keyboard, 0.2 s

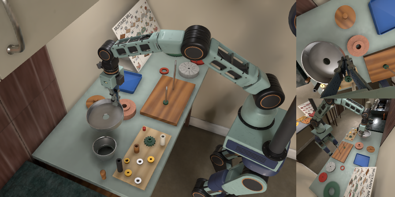R -147 925 883, 2 100 -3, 50 1 87, 1. Base. Camera 1070, 0 72 70, 100 0 0

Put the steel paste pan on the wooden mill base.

> d28 r5 w13 k1 q15 x1
